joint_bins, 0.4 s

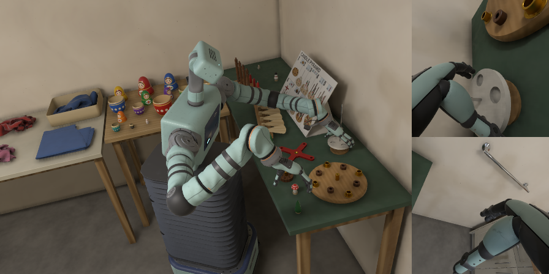R joints 67 87 -17 104 118 -111 69, 521 -367 1112, 0 0 -100, 100 0 0, 81, tips 13 -10 103, 18 89 104, 3 90 105. L joints 53 46 -30 98 61 -88 35, 625 225 846, 16 27 -95, -89 46 -2, 81, tips 13 24 95, 18 -103 96, 3 -103 97. Torso joints 179. Base. Camera 674 -1178 1897, -37 74 -57, 93 34 -16

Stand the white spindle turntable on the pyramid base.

128 128 128 128 128 128 128 255 128 128 128 128 128 128 128 128 128 127 128 128 125 126 132 125 255 128 130 127 128 129 128 128 127 128 128 128 128 128
